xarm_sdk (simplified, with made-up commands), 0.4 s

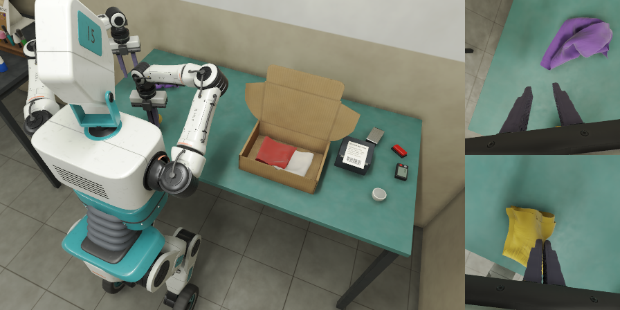R 367 82 65, 0 0 -100, 36 -93 0, 4. L 539 299 137, 0 0 -100, 57 -82 0, 40. Base. Camera -360 -579 1018, 58 25 -77, 40 -91 1
right.set_servo_cartesian([367.3, 81.6, 65.1, 180.0, 0.3, 21.3])
right.set_gripper_position(25)
left.set_servo_cartesian([539.2, 299.2, 137.3, -180.0, 0.2, 34.6])
left.set_gripper_position(264)
base.move(0.0, 0.0, 0.0)

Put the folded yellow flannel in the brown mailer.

right.set_servo_cartesian([368.1, 80.3, 84.6, 180.1, -0.2, 20.0])
right.set_gripper_position(36)
left.set_servo_cartesian([539.3, 299.6, 137.1, -180.0, 0.2, 34.6])
base.move(-0.1, 0.0, 0.0)
